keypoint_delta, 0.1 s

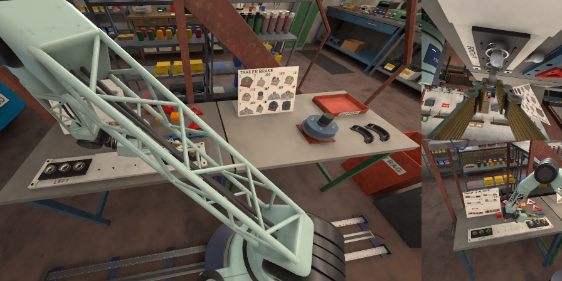R -182 576 428, 91 40 13, -14 -1 99, 24. Base. Camera 675, 0 77 63, 100 0 0

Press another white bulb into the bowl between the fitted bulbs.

R500508500500498508503499491 B500500500
